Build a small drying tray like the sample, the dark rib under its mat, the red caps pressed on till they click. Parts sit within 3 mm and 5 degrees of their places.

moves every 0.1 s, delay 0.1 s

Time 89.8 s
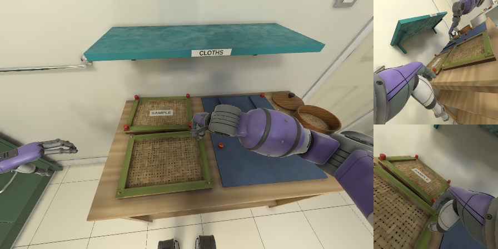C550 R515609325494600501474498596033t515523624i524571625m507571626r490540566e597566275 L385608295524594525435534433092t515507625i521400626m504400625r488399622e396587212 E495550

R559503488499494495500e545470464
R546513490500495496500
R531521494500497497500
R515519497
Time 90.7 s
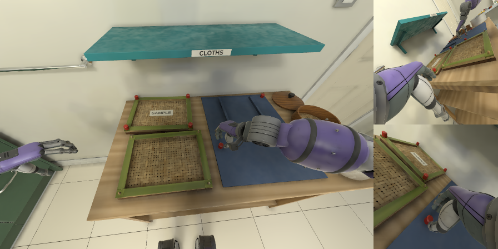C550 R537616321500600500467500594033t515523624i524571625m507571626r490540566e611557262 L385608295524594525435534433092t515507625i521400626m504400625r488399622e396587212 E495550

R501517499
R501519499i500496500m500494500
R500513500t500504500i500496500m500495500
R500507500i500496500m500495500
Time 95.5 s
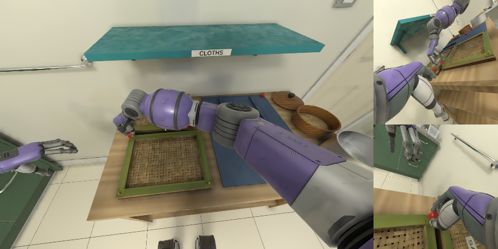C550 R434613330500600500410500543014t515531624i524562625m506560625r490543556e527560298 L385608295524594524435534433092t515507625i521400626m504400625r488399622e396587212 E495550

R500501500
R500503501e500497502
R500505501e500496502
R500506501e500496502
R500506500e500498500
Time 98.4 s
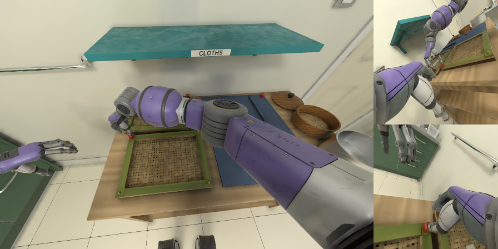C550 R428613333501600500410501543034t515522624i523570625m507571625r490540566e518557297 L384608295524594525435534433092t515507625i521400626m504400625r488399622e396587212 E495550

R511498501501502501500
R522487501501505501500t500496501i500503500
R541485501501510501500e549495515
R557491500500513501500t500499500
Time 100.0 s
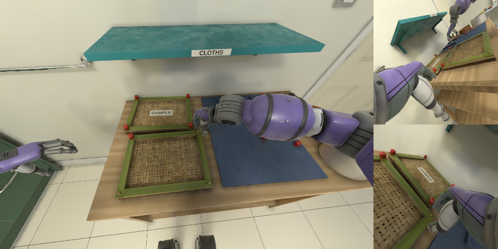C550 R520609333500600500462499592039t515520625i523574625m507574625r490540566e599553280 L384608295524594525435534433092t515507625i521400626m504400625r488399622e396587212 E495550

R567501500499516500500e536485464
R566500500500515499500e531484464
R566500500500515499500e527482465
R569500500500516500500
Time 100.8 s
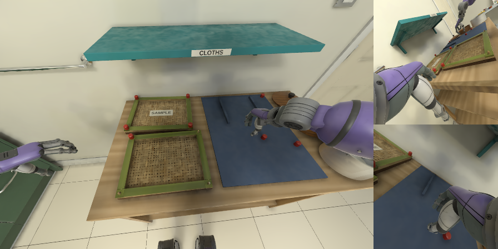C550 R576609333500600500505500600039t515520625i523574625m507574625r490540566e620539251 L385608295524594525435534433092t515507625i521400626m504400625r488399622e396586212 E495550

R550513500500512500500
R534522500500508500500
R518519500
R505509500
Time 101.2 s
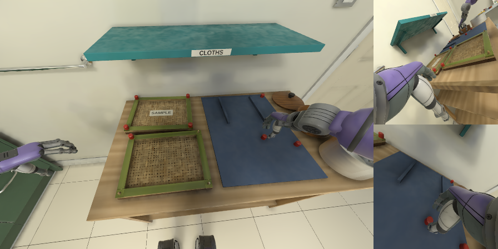C550 R591615332500600500518500598039t515520625i523574625m507574625r490540566e621538247 L384608295524594525435534433092t515507625i521400626m504400625r488399622e396586212 E495550

R500503500
hold
hold
hold
R499508500t500506500i500495500m500495500
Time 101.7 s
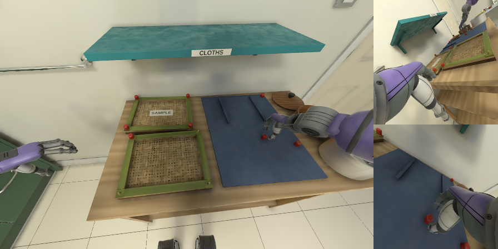C550 R591616332500600500518500598039t515520625i523574625m507574625r490540566e621538247 L385608295524594525435534433092t515507625i521400626m504400625r488399622e396586212 E495550

R498516500
R499519500t500506500i500495500m500495500
R500514500t500506500i500495500m500495500
R500508500t500506500i500495500m500495500
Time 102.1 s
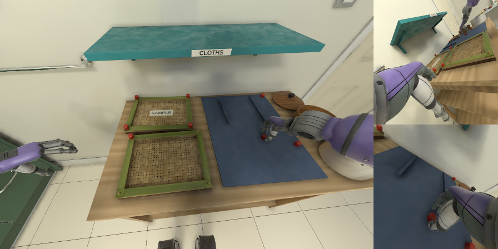C550 R591622332500600500518500598027t515526625i523568626m507569625r490540566e620541249 L385608295524594524435534433092t515507625i521400626m504400625r488399622e396586212 E495550

Rt500505500i500494500m500495500
Rt500506500i500494500m500494500
Rt500506500i500494500m500494500
Rt500502499i500498499m500499499
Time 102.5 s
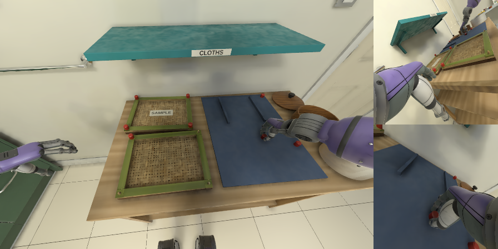C550 R591623332500600500518500598016t515531625i524562626m507562626r490540566e620541249 L385608295524594525435534433092t515507625i521400626m504400625r488399622e396586212 E495550

Rt500507498i499497499m499498499
Rt501512496i499495498m499496498r500500497
R500499500t501514496i499494498m500494498
R500493500i499493498r500500497
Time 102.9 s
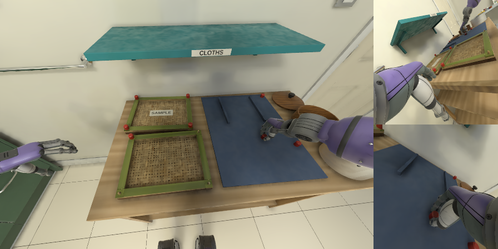C550 R591623332500600500518500598014t515533625i524562626m506562626r490540564e620541249 L385608295524594524435534433092t515507625i521400626m504400625r488399622e396586212 E495550

R500485500r500500497
R500481500
R500481500r500500497
R500487500
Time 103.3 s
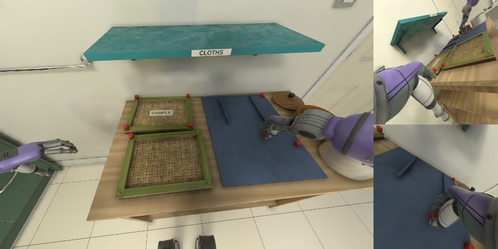C550 R591617332500600500518500598014t515533625i524562626m507562625r490540561e621539248 L385608295524594525435534433092t515507625i521400626m504400625r488399622e396586212 E495550

R500492500t502512496r500501497
hold
hold
R500500500r500501499
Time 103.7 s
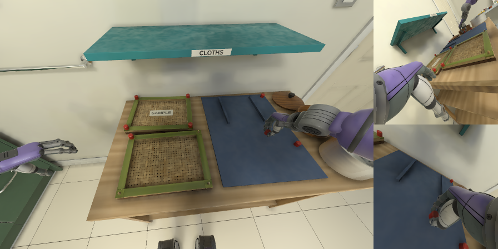C550 R591614332500600500518500598014t515533624i524562626m507562625r490541557e621538247 L385608295524594525435534433092t515507625i521400626m504400625r488399622e396586212 E495550

hold
R498499500
R489492496500499500500r500501499
R477486491500496500500
R462488484500494500500
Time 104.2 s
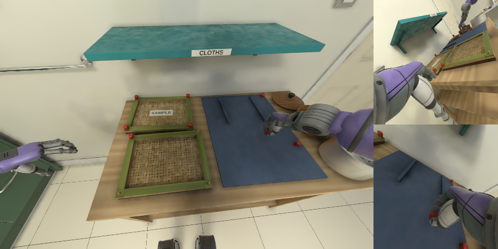C550 R588612331500600500517500599014t515533624i524562626m507562625r490542556e621537247 L384608295524594524435534433092t515507625i521400626m504400625r488399622e396586212 E495550

R450496480500492500500
R444500478500491500500
R445500478500490500500e494509516
R444500478500490501500
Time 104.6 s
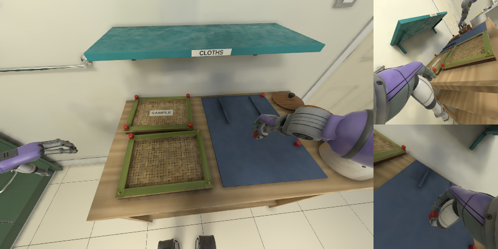C550 R568610323500600500505500600014t515533624i524562626m507562625r490543556e620540250 L385608295524594524435534433092t515507625i521400626m504400625r488399622e396587212 E495550

R443500478500491501500
R444501478499491500500
R444500480499491500500
R445500481499491500500
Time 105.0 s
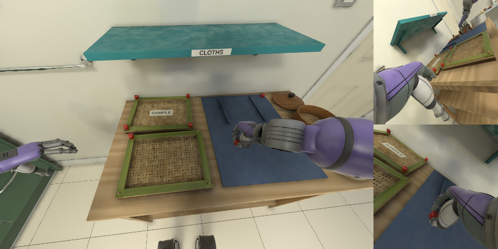C550 R545610314500600500492500600014t515533624i524562626m507561625r490543556e614548261 L385608295524594524435534433092t515507625i521400626m504400625r488399622e396586212 E495550

R444500481500490500500e471525534
R445500482500490500500e466524535
R445500482500491500500e462524534
R445501479499491501500e456526532
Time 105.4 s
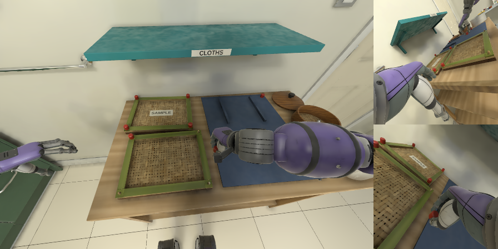C550 R522610307500600500478500598014t515533624i524562626m507561625r490543556e601559276 L384608295524594524435534432092t515507625i521400626m504400625r488399622e396586212 E495550

R445500476500491501500e452525529
R446500474500491500500e448524526
R444499473500490500500e443522522
R444500474500490500500e441520518
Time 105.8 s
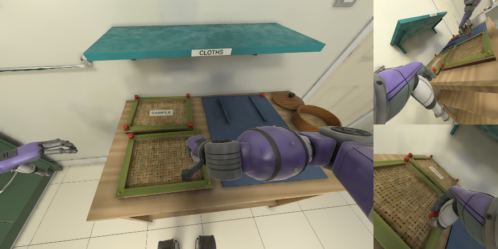C550 R499610297500600500466500594014t515533624i524562626m507561625r490543556e579569287 L385608295524594525435534433092t515507625i521400626m504400625r488399622e396586212 E495550

R444501475500491500500e440517514
R445500476500491500500e440513510
R445500476500491501500e441510506
R445500477500491501500e443507502
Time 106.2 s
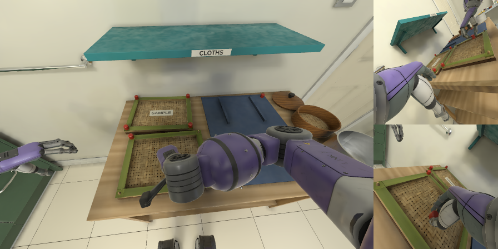C550 R476610287500600500454500589014t515533624i524562626m507561625r490543556e554575291 L385608295524594524435534432092t515507625i521400626m504400625r488399622e396587212 E495550

R445499478500491500500e445504498
R445499477500491500500e446502494
R448501478500491500500e451500492
R453505481500492501500e460504488
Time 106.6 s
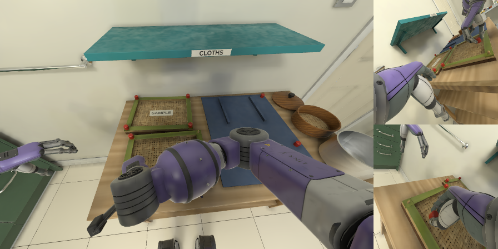C550 R453610277501600500443500582014t515533624i524562626m507561625r490543556e531576289 L385608295524594524435534432092t515507625i521400626m504400625r488399622e396587212 E495550

R462508485500493501500e471511482
R478508491e485512485
R492505496
hold
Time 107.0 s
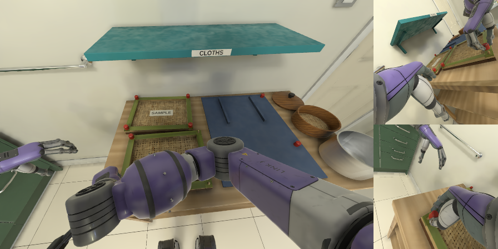C550 R440613272500600500436500577014t515533624i524562626m507561625r490543556e523579284 L385608295524594524435534433092t515507625i521400626m504400625r488399622e396587212 E495550

R501501501
hold
hold
hold
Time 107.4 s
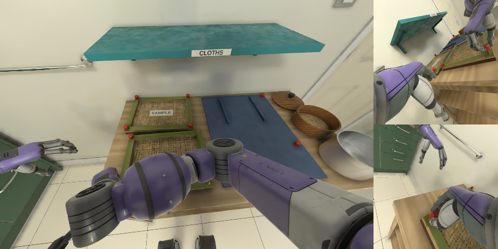C550 R440613272500600500437500577014t515533624i524562626m507561625r490543556e523580284 L385608295524594525435534433092t515507625i521400626m504400625r488399622e396586212 E495550

R500501500
R500504500e502505496
R501506500e503509493
R501506500e504510492
R500506500e503508494
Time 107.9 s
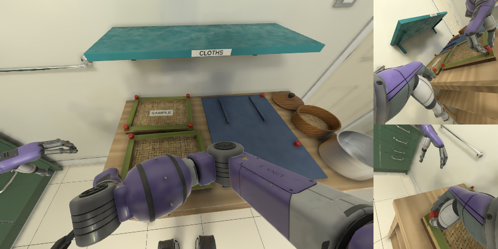C550 R440615272500600500437500577014t515533624i524562626m507561625r490543556e524582282 L385608295524594524435534433092t515507625i521400626m504400625r488399622e396587212 E495550

R499506500e502505496
R500506501
R500503501
hold
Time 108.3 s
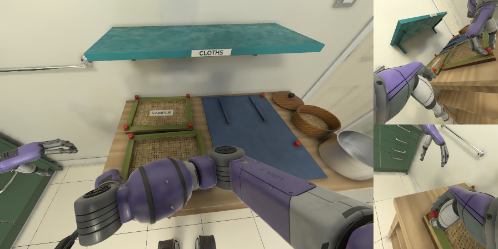C550 R440617272500600500437500577014t516532624i524562626m507561625r490543556e525584281 L385608295524594525435534433092t515507625i521400626m504400625r488399622e396587212 E495550

hold
R500501500t501508498i499495498m499497498
Rt500502500i500498500m500499500
Rt500499500i500501500m500501500
R500499500t500499500i500502500m501502500
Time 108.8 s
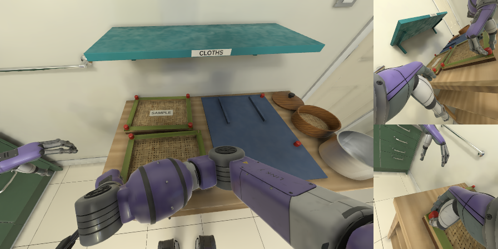C550 R440617272500600500437500577016t515531625i524562626m506561625r490543556e525584281 L385608295524594525435534433092t515507625i521400626m504400625r488399622e396587212 E495550

R500491500t500499500i500502500m500502500
R499484501t500498500i500503500m500503500
R494485506t500494500i500506500m500506500r500499502
R490491512t500493500i500507500m500507500r500499505
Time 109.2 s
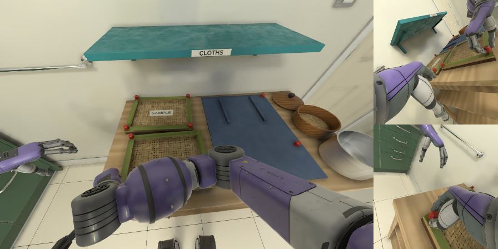C550 R440613272500600500437500577021t515529625i524565626m507564625r490543556e523582282 L385608295524594525435534433092t515507625i521400626m504400625r488399622e396587212 E495550

R489496513i500505500r500498506
R492501509i500502500r500498506
R496505504r500499505
R499508501
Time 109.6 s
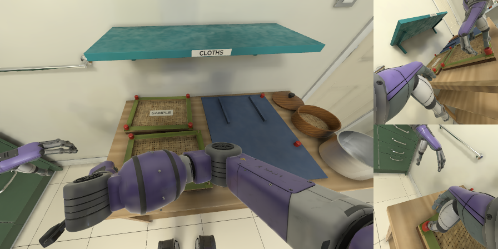C550 R436612277500600500437500577033t515523625i524571626m507571625r490540563e522581282 L385608295524594524435534433092t515507625i521400626m504400625r488399622e396586212 E495550

R500509500
R501511500r500500501
R501511501
Rt500501500
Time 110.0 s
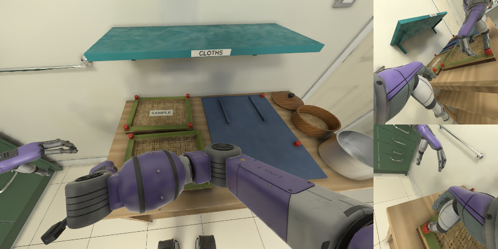C550 R435613277499600500436500577033t515523624i524571626m507571625r490540566e521581282 L384608295524594525435534433092t515507625i521400626m504400625r488399622e396587212 E495550

hold
hold
R502502501t501497500i500503500m500503500 L497496487
R502493501 L493492472
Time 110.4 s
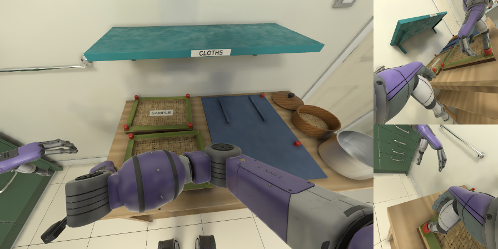C550 R435613277500600499436501577033t515523624i524571626m507571625r490540566e521581282 L384608295524594525435534433092t515507625i521400626m504400625r488399622e396587211 E495550

R501484500e497493506 L491489459
R500480499 L490487453
R500487500 L489487450
R500495500 L489487450e502486465
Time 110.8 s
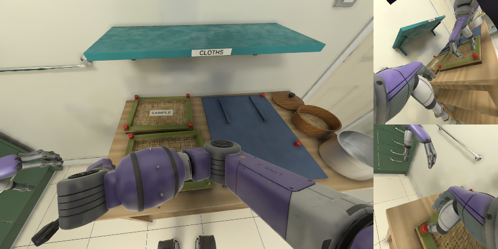C550 R436607277500600500437500577039t515520624i524574626m507574625r490540566e520579283 L381603277524594525435534433092t515507625i521400626m504400625r488399622e398585199 E495550

L489487450e499478460
L489486449e499475460
L491488456e500476466
L493491466e501481475
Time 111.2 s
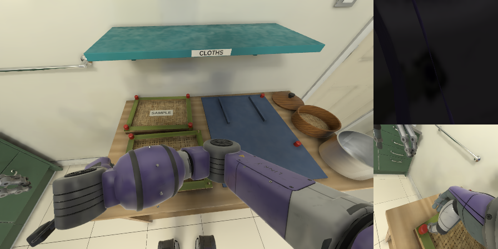C550 R436607277500600500437500577039t515520624i524574626m507574625r490540566e520579284 L376597256524594525435534433092t515507625i521400626m504400625r488399622e399576183 E495550

L495495481
L498499493
hold
L500500500
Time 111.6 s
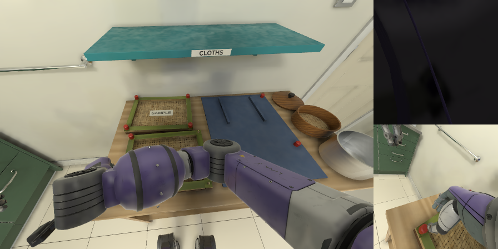C550 R436607277500600500437500577039t515520624i524574626m507574625r490540566e520579283 L374596249524594525435534433092t515507625i521400626m504400625r488399622e399574179 E495550

hold
L500500500 B500497500
B501493500
B503488500
B504483500
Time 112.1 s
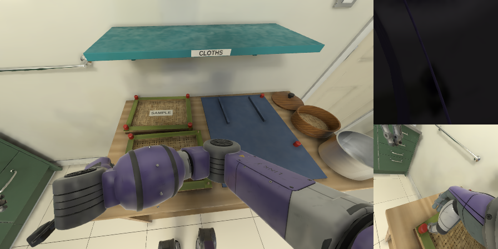C550 R436607277500600500437500577039t515520624i524574626m507574625r490540566e521579284 L374596249524594525435534433092t515507625i521400626m504400625r488399622e400574180 E495550

B504477500
B505473500
B506469500
B506467500
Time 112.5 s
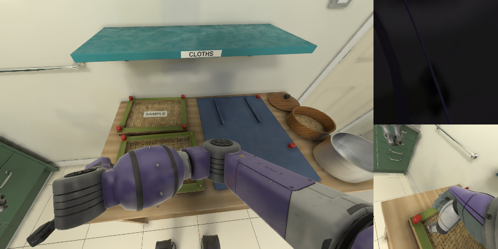C550 R436607277500600500437500577039t515520624i524574626m507574625r490540566e522579284 L374596249524594525435534433092t515507625i521400626m504400625r488399622e401574180 E495550

B507464500
B507462500
B507462500
B507462500
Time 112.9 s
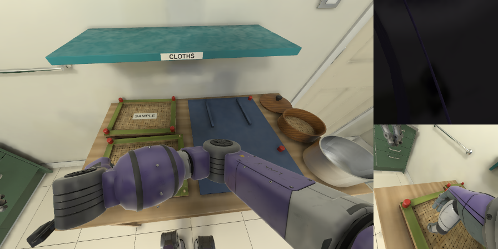C550 R436607277500600500437500577039t515520624i524574626m507574625r490540566e522579284 L374596249524594525435534433092t515507625i521400626m504400625r488399622e401574180 E495550

B507462500
B507463500
B507465500
B506467500
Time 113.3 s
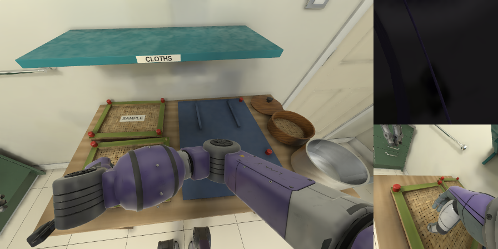C550 R436607277500600500437500577039t515520624i524574626m507574625r490540566e522579284 L374596249524594525435534433092t515507625i521400626m504400625r488399622e401574180 E495550

B505471500
B505474500
B504478500
B503482500
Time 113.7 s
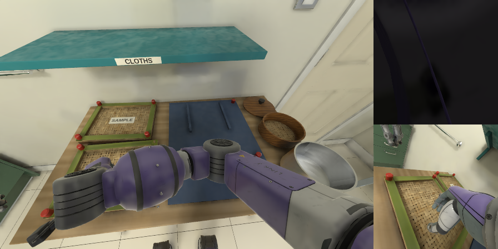C550 R436607277500600500437500577039t515520624i524574626m507574625r490540566e521579284 L374595249524594525435534432092t515507625i521400626m504400625r488399622e400574180 E495550

B502488499
B502493500
hold
hold
